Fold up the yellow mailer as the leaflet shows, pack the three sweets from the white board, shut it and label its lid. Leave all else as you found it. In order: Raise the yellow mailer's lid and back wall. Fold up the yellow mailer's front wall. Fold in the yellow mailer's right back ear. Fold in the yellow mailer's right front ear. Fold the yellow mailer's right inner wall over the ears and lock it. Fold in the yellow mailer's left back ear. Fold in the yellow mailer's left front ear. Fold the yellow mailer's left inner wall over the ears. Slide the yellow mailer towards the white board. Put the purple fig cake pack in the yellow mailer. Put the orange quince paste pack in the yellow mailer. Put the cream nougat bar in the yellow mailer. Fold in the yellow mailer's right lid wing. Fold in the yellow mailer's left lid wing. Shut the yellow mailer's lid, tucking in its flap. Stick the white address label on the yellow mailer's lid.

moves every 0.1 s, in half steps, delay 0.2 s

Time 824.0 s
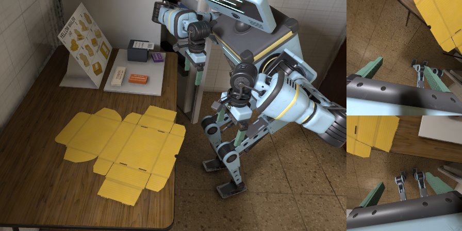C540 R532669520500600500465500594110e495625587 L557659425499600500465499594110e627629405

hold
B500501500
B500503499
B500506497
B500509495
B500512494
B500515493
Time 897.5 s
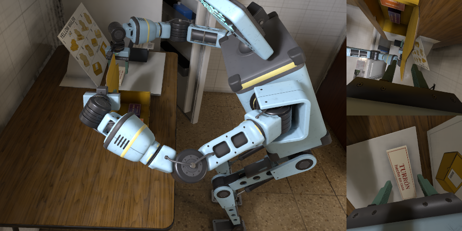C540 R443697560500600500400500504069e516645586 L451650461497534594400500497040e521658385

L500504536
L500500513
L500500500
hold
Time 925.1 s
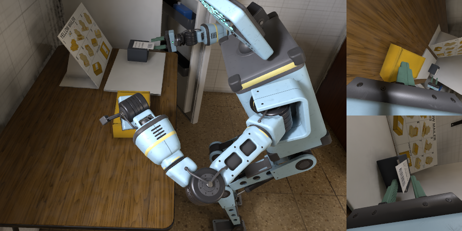C540 R481682618403524497476403500036e610653633 L465673452472573562479432571000e533662371

hold
hold
hold
hold
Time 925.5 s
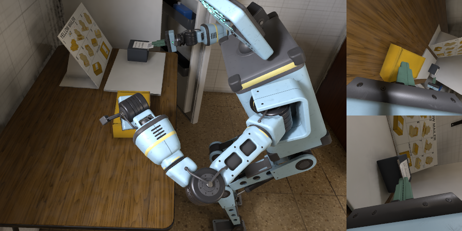C540 R481682618403524497476403500000e610653633 L465673452472573562479432571000e533662371

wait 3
R500492500499500498500
R497474502499500496500
R496460501501500492500
R494454499501500489500
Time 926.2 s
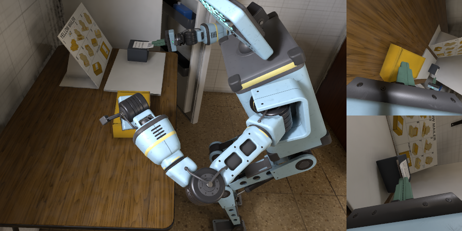C540 R481681618403525497475403501000e609652633 L465673452472573562479432571000e533662371

R494448492500500487500
R492442486499500486500
R493450485500500487500
R498472491499500493500
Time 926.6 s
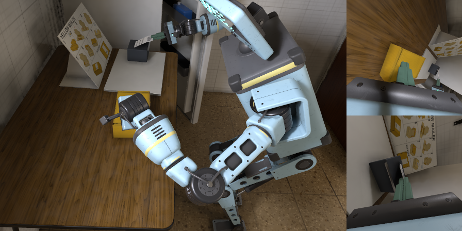C540 R480671617406533498467406501000e607641634 L465673452472573562479432571000e533662371

hold
hold
R498500501
R494498479
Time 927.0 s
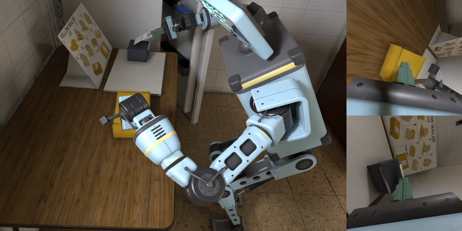C540 R480666616407538497462407501000e606637635 L465673452472573562479432571000e533662371

R485496433499498496500
R476494396501498492500
R472494384500498490500
R474494383500498490500
